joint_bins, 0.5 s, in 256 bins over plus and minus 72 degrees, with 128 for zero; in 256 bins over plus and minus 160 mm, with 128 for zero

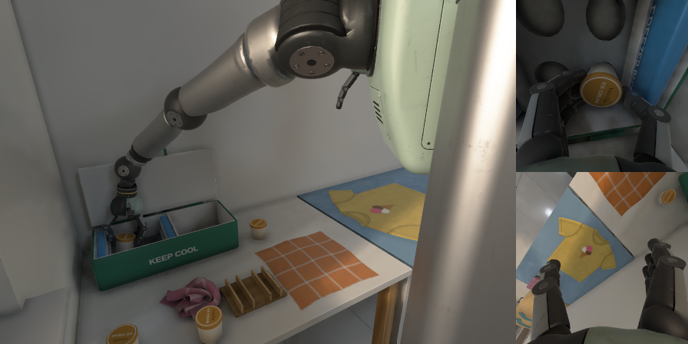R joints 132 -15 -131 72 -49 53 93, 551 103 460, 0 0 -100, 0 100 0, 126, tips 0 -75 145, 23 74 147, 0 74 147, -23 74 147. L joints 52 62 -121 20 -42 35 23, 280 835 70, -14 15 -98, -62 75 21, 55, tips 0 36 145, 23 -30 146, 0 -37 148, -23 -29 146. Torso joints 886. Base. Camera -415 216 573, 92 22 -34, 22 -97 -3

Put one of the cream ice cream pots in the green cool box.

128 128 128 128 128 128 128 255 128 128 128 128 128 128 128 128 128 128 128 128 129 129 129 129 127 127 127 133 128 134 128 128 123 128 128 123 128 128 122 128 128 128 128 128
